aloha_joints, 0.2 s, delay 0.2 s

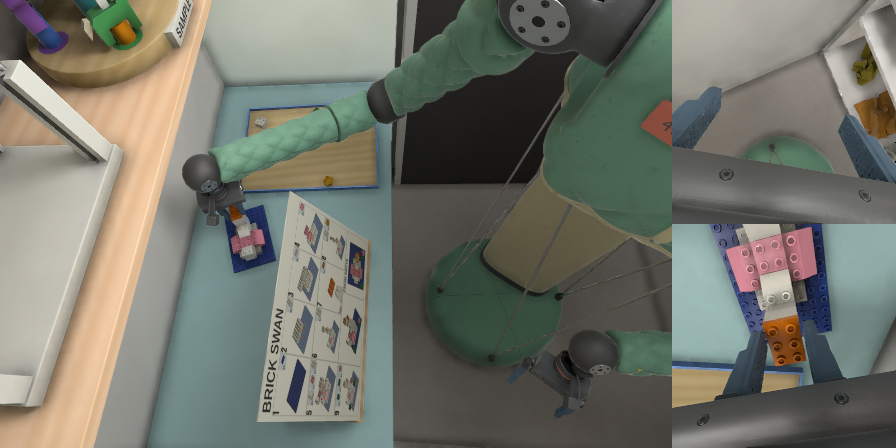R joints -11 32 30 98 34 -102 -75, 475 -736 120, 0 0 -100, 82 -57 0, 34. L joints -17 36 -46 121 -16 -66 61, 362 143 -11, 50 0 -86, 0 -100 0, 110. Torso joints 916. Base. Camera 595 -147 1049, -26 -33 -91, -62 77 -11
[-0.297, 0.627, -0.805, 2.113, -0.278, -1.157, 1.067, 1.00, -0.189, 0.553, 0.515, 1.706, 0.587, -1.773, -1.318, 0.31, 0.916, 0.000, 0.000, 0.000]

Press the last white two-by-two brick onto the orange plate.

[-0.297, 0.627, -0.805, 2.113, -0.278, -1.157, 1.067, 1.00, -0.207, 0.562, 0.553, 1.734, 0.606, -1.803, -1.301, 0.31, 0.916, 0.000, 0.000, 0.000]
